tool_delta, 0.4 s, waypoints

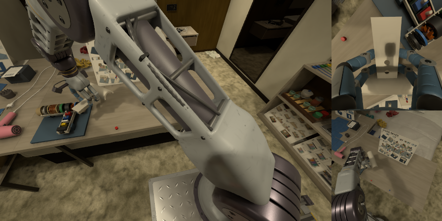R -378 439 424, 0 100 0, -89 0 45, 39, tips 19 -27 145, 18 28 146, -18 28 146, -18 -27 145. Base. Camera 559, 0 78 63, 100 0 0

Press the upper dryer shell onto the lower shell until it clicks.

R560529479500500446485t500538480i500447467m500447466r500552468
